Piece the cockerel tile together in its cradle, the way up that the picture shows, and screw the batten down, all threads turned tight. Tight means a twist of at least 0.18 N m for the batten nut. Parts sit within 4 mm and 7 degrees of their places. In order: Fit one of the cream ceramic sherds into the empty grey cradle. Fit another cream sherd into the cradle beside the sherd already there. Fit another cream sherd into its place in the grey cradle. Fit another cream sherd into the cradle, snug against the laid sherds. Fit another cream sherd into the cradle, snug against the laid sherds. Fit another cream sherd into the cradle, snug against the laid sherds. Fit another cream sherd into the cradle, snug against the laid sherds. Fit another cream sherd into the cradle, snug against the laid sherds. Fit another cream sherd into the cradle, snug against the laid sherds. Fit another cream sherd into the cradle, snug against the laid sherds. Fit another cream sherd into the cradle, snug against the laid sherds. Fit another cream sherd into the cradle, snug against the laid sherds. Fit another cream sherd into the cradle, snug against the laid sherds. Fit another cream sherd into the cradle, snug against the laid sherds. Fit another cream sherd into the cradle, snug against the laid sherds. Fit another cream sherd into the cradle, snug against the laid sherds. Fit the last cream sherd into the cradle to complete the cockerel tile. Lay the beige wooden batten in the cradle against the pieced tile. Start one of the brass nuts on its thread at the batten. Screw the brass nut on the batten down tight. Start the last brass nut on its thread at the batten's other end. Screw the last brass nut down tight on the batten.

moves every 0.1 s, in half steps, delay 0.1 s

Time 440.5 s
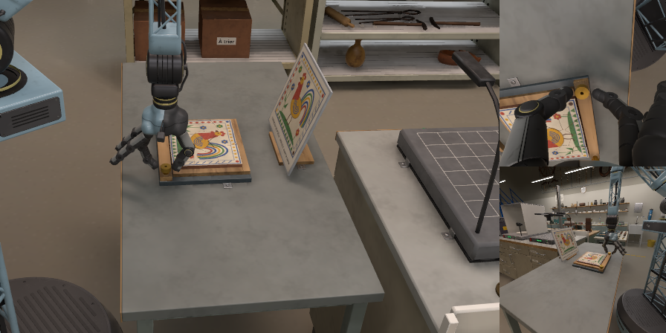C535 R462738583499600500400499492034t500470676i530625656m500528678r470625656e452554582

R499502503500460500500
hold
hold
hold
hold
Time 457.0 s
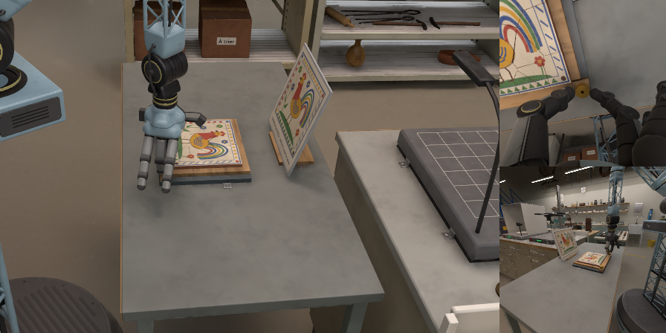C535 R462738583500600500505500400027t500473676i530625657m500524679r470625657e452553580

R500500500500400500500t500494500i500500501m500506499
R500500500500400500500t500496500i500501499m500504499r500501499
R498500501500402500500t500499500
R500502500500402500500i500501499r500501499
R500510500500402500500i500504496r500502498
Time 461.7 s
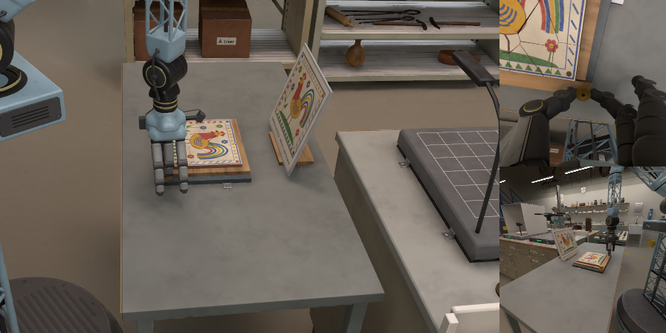C535 R462740583499600500526500403020t500478675i530595676m500521678r470594676e455556579

R499498498500488500500t500507498m500489497
R499498498500452500500t500499500m500500501
R499498498500416500500m500501500
R499500498500400500500t500500499
R500500500500396500500t500500499m500500499
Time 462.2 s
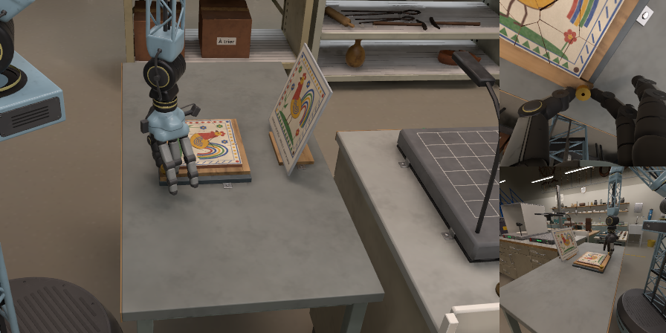C535 R462740583500600500571500430025t500476676i530595676m500524679r470594676e455555580

R501500502500396500500t500498500i500502499m500502499r500502499
R499500503500406500500t500494500i500511494m500505499r500511495
R498500501500442500500t500494500i500517491r500520489
Rt500496500i500519488
Ri500516489m500501500r500515490
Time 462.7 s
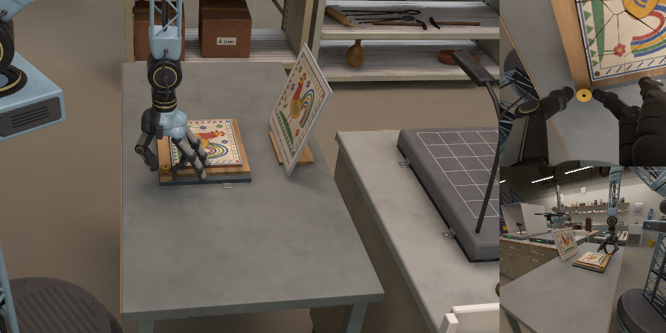C535 R462740583500600500599500489035t500470676i530611668m500529678r470611667e454555581

Ri500513490r500511492
Rt500501500i500509492m500499500r500510492
Rt500504500m500496500
R502500499
Rt500504500m500496500
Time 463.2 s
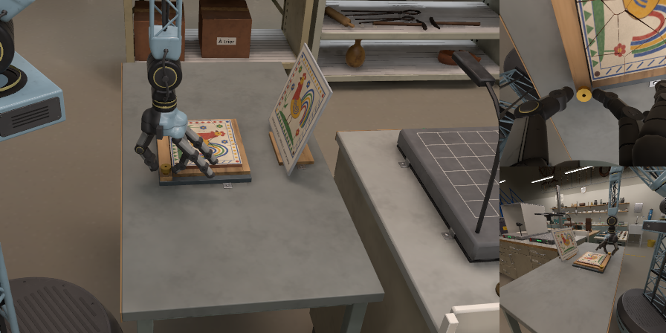C535 R462740583500600500599500488030t500472676i530624657m500526678r470624657e454555581

Rt500504500m500496500
Rt500504500m500496500
Rt500504500m500501500
Rt500499500m500499500
Rt500509497i500499502m500484495r500497503
Rt500518493i500496503m500469487r500493506
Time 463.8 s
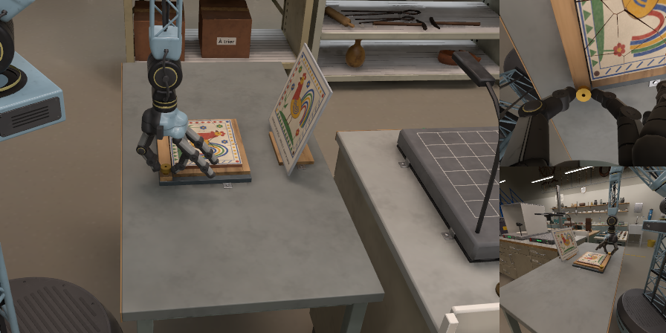C535 R462740583500600500599500488023t500476676i530625657m500523678r470624657e454555581

Rt500526488i500493506m500460479r500493506
Ri500490508m500461480r500492506
Rt500526488i500492506m500461480r500492506
Ri500496503r500492506
Rt500525489i500498501r500492505
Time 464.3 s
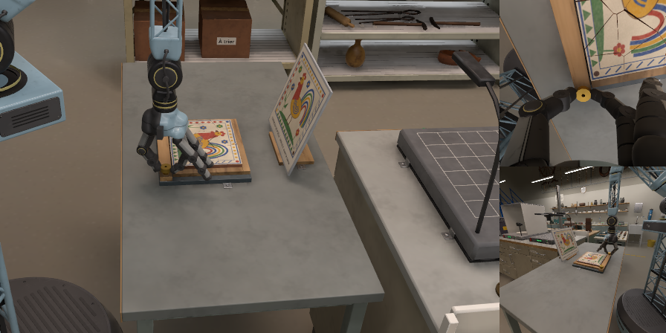C535 R462740583500600500599500488020t500478675i530608670m500522677r470612667e455556581

R500498500501506502500r500492505
R500498500501536502500i500501499r500492505
R500498500500570500500i500503498r500492505
R498498501500584500500
R499498498500580500500
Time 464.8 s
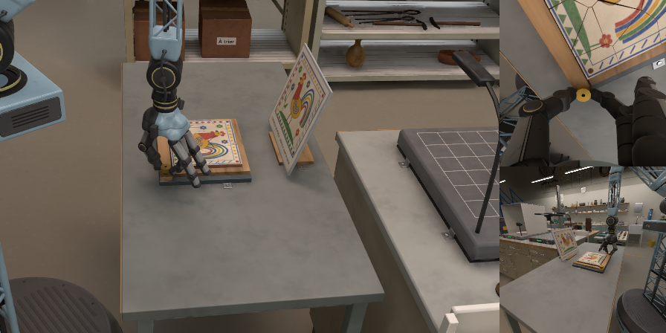C535 R462740583500600500585500447020t500478675i530604673m500522677r470600674e455556580

R499498498500550500500
hold
R499498498500502500500
hold
hold
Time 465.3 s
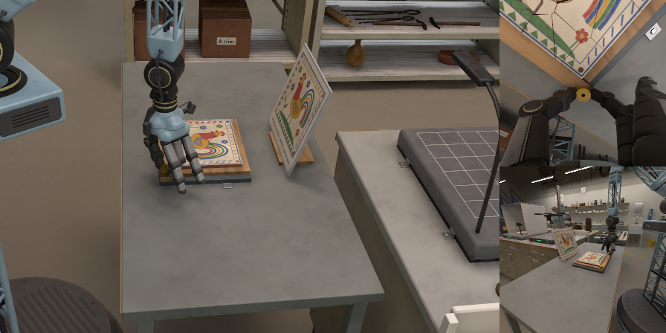C535 R462740583500600500571500429020t500478675i530604673m500522677r470599675e455556580

R499498498500528500500
R499498498500552500500
R499498498501538502500
hold
R499498498500502500500
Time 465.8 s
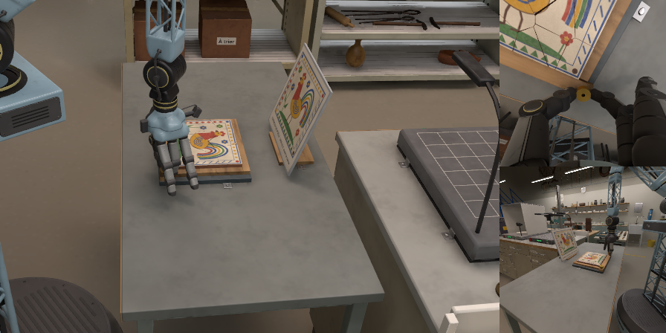C535 R462740583500600500550500414020t500478675i530604673m500521677r470599675e455556579

hold
hold
R499498498500528500500
R499498498500552500500
R499498498500538500500
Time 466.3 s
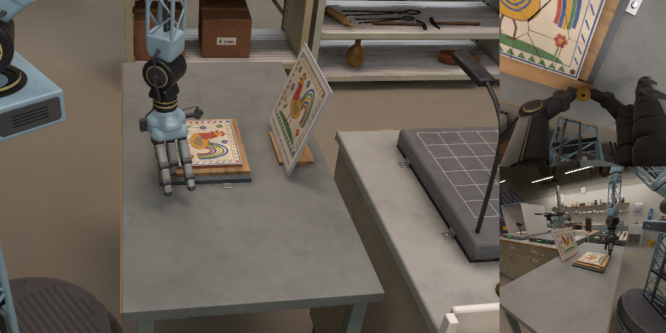C535 R463740583500600500532500405020t500478675i530604673m500521677r470599675e455556579

hold
hold
R497490499t500520492i500503498m500470486
R497482499501488502500t500507498i500501499m500489497
R499482498501452502500t500499500i500501500m500499500
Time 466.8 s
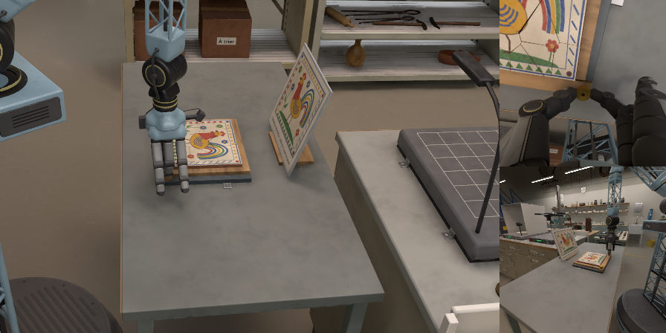C535 R462739583500600500529500404021t500477675i530604673m500522678r470599675e454554580

R500486500500418500500m500500499
R500494500500400500500i500502499m500500499
R500500500500398500500t500498500m500501500
R500500500500398500500t500496500i500501500m500504500r500502499
R500500500500400500500t500495500i500501499m500505500
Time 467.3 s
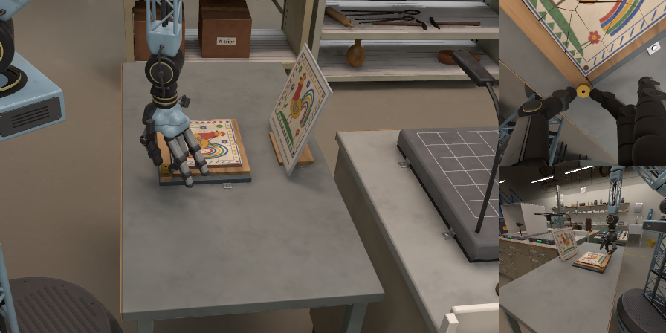C535 R462737583500600500593500463025t500476675i530605672m500524678r470599675e452553581

R500500500500400500500
R500500500500400500500t500497500i500508495r500511493
R500500500500400500500t500498500i500511493r500514491
R502500499500400500500t500498500i500518487r500514491
R502500499501400502500i500511492m500500501r500513490
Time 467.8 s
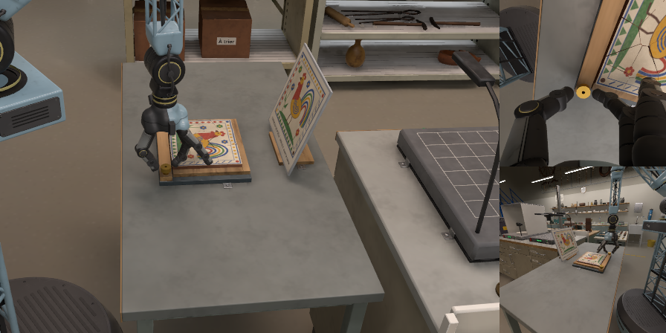C535 R462737583500600500583500556033t500471675i530613667m500528677r470613666e452553581

R502500499501400502500i500506495r500510492
R499504498500400500500i500506495r500505496
R498506501500408500500i500505496r500505496
R500504500500444500500r500504497
R502502499500482500500i500504496
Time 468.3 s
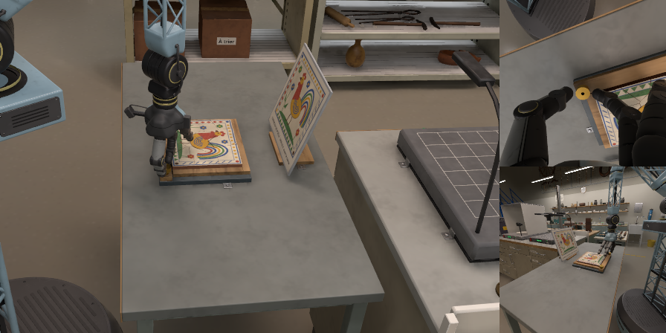C535 R462738583499600500515500599034t500470675i530622660m500528678r470623659e453554580

hold
hold
Rt500507501i500503497m500493500r500502498
Ri500502498r500502498
Rt500506500
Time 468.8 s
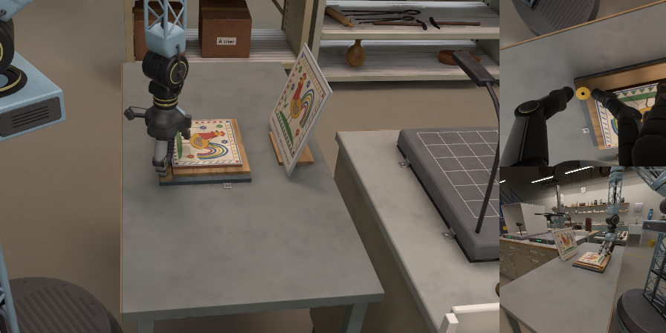C535 R462738583499600500515500599026t500474676i530626656m500524679r470625656e453554580

Rm500495499
Rt500503499m500494498
Rt500504499m500492498
Rt500506499m500490497
Rt500507499m500488497
Rt500508498m500487496
Rm500486495
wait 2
R499500498500546500500
R499500498500592500500
R499500498500608500500
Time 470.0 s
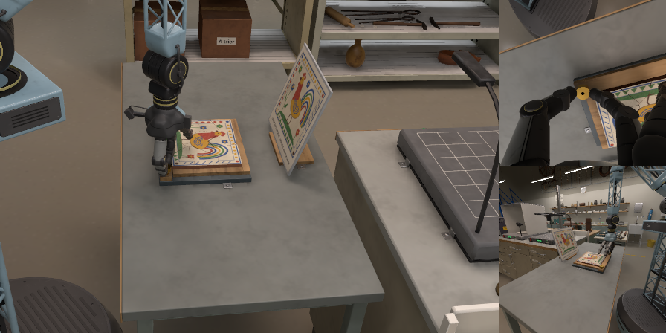C535 R462738583499600500538500593021t500477676i530626655m500522679r470626655e453554580

R499500498500610500500
R499500498500610500500
R499500498500610500500
R499500498500610500500
R499500498500610500500
